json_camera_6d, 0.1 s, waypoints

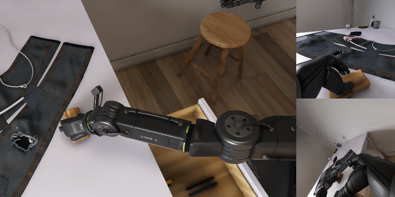R 239 -253 700, -66 67 -34, -71 -41 58, 81, tips 13 -10 103, 18 89 104, 3 90 105, -11 90 102, -24 88 86. L -222 67 812, -22 -3 97, 92 -34 20, 20, tips 12 -23 104, 19 -56 105, 5 -56 104, -9 -34 51, -18 -33 47. Camera 1494, 3 -57 -82
{"right": {"position": [0.239, -0.253, 0.700], "rotation": [-0.249, -0.622, -0.743, -0.706, -0.408, 0.579], "gripper": 0.081, "thumb": [0.013, -0.010, 0.103], "index": [0.018, 0.089, 0.104], "middle": [0.003, 0.090, 0.105], "ring": [-0.011, 0.090, 0.102], "little": [-0.024, 0.088, 0.086]}, "left": {"position": [-0.222, 0.067, 0.812], "rotation": [-0.328, -0.939, -0.102, 0.918, -0.342, 0.202], "gripper": 0.020, "thumb": [0.012, -0.023, 0.104], "index": [0.019, -0.056, 0.105], "middle": [0.005, -0.056, 0.104], "ring": [-0.009, -0.034, 0.051], "little": [-0.018, -0.033, 0.047]}}

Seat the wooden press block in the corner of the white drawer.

{"right": {"position": [0.238, -0.253, 0.700], "rotation": [-0.248, -0.622, -0.743, -0.706, -0.409, 0.578], "gripper": 0.081, "thumb": [0.013, -0.010, 0.103], "index": [0.018, 0.089, 0.104], "middle": [0.003, 0.090, 0.105], "ring": [-0.011, 0.090, 0.102], "little": [-0.024, 0.088, 0.086]}, "left": {"position": [-0.200, 0.039, 0.781], "rotation": [-0.326, -0.937, -0.126, 0.918, -0.345, 0.194], "gripper": 0.005, "thumb": [0.015, -0.050, 0.093], "index": [0.018, -0.042, 0.101], "middle": [0.004, -0.045, 0.100], "ring": [-0.009, -0.035, 0.049], "little": [-0.018, -0.033, 0.045]}}
